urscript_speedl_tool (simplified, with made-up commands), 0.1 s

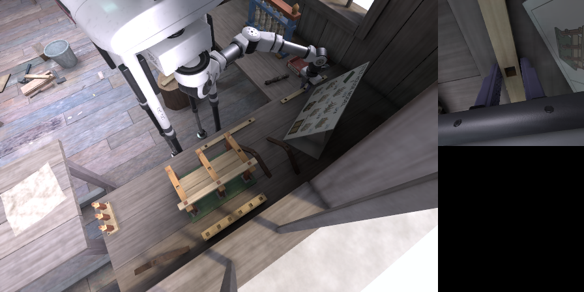R 444 943 810, 0 100 0, 53 0 -85, 27. Base. Camera 956, -6 90 43, 100 6 0

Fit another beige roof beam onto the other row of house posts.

speedl(in_tool([0.000, 0.000, 0.004, 0.00, 0.00, 0.00]), a=5)
rq_move(255)
set_base([0.000, 0.000, 0.00])
